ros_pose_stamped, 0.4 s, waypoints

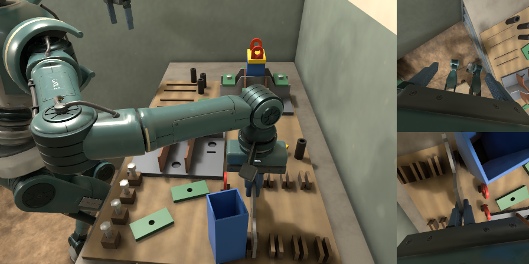R 231 -661 87, 0 -1 -100, -65 76 0, 6. L 404 101 266, 0 0 -100, 0 -100 0, 110. Base. Camera -110 -890 549, 52 61 -60, 73 -68 -5
right_pose: {position: {x: 0.2305, y: -0.6607, z: 0.0868}, orientation: {x: 0.348, y: -0.937, z: 0.004, w: 0.004}}
right_gripper: {position: 0.0058}
left_pose: {position: {x: 0.4044, y: 0.1008, z: 0.2664}, orientation: {x: -1.000, y: 0.000, z: 0.000, w: 0.000}}
left_gripper: {position: 0.1100}
base: {forward: 0.0000, left: 0.0000, turn_left: 0.000}

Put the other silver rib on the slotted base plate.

right_pose: {position: {x: 0.2503, y: -0.6234, z: 0.1842}, orientation: {x: 0.445, y: -0.896, z: 0.003, w: -0.001}}
right_gripper: {position: 0.0000}
left_pose: {position: {x: 0.4039, y: 0.1020, z: 0.2663}, orientation: {x: -1.000, y: -0.001, z: 0.000, w: 0.000}}
base: {forward: 0.0000, left: 0.0001, turn_left: 0.000}
